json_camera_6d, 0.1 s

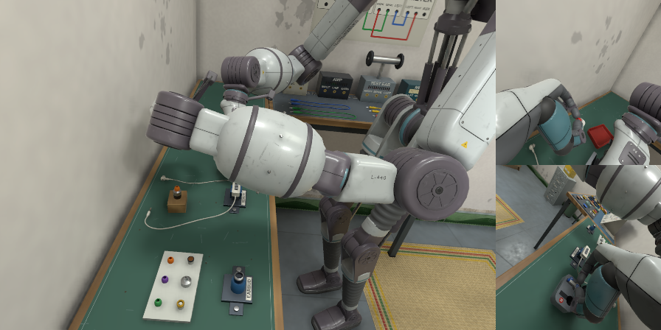R -55 3 826, -29 80 53, 7 56 -82, 2, tips 24 39 134, 28 67 135, 9 54 85. L -138 -108 759, 32 15 94, 84 42 -35, 0, tips 25 -44 133, 28 -68 136, 8 -55 80. Camera 489, 9 -83 -55
{"right": {"position": [-0.055, 0.003, 0.826], "rotation": [0.954, 0.208, 0.218, 0.065, 0.565, -0.823], "gripper": 0.002, "thumb": [0.024, 0.039, 0.134], "index": [0.028, 0.067, 0.135], "middle": [0.009, 0.054, 0.085]}, "left": {"position": [-0.138, -0.108, 0.759], "rotation": [0.444, -0.896, -0.011, 0.836, 0.419, -0.354], "gripper": 0.000, "thumb": [0.025, -0.044, 0.133], "index": [0.028, -0.068, 0.136], "middle": [0.008, -0.055, 0.080]}}

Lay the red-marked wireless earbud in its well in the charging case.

{"right": {"position": [-0.055, 0.003, 0.826], "rotation": [0.953, 0.208, 0.219, 0.065, 0.565, -0.823], "gripper": 0.000, "thumb": [0.024, 0.040, 0.133], "index": [0.028, 0.066, 0.134], "middle": [0.009, 0.054, 0.085]}, "left": {"position": [-0.138, -0.108, 0.759], "rotation": [0.444, -0.896, -0.011, 0.836, 0.419, -0.354], "gripper": 0.000, "thumb": [0.026, -0.047, 0.132], "index": [0.028, -0.064, 0.134], "middle": [0.008, -0.055, 0.079]}}
